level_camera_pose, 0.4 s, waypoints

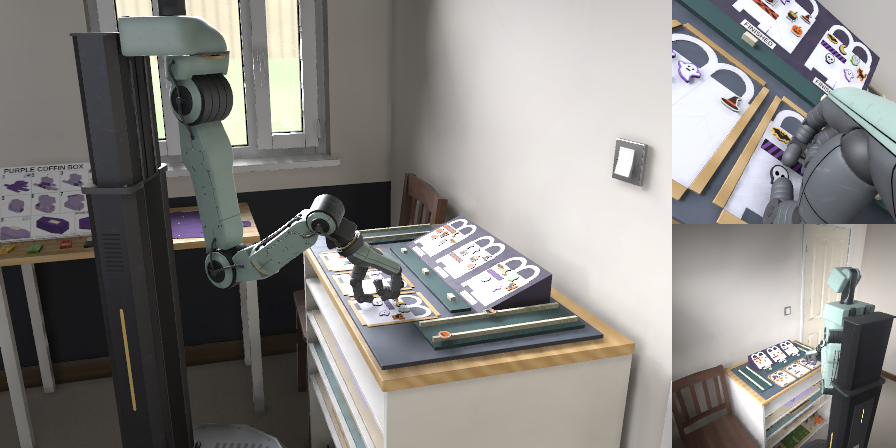R 86 603 1306, 0 100 1, 97 0 23, 6, tips 22 37 128, 24 73 130, 8 52 86, -13 49 77. Base. Camera 619, -1 30 95, 100 2 0
R521651576500600501597500523006t500500500i500500500m500500500r500500500 B500500500

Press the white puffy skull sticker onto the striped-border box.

R521651576500600501597500523000t500504501i501495501m500500504r500499503
